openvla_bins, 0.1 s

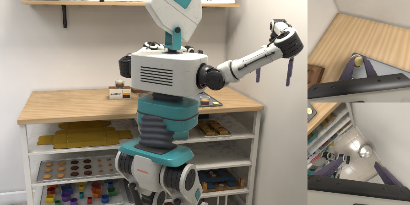R 566 -100 1588, -1 96 27, 84 16 -53, 128. L 317 -134 2257, 37 75 55, 66 21 -72, 36. Base. Camera 560, 1 -96 -27

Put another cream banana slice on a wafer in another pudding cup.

128 128 128 128 128 128 255 127 130 131 128 127 128 68 128 128 128
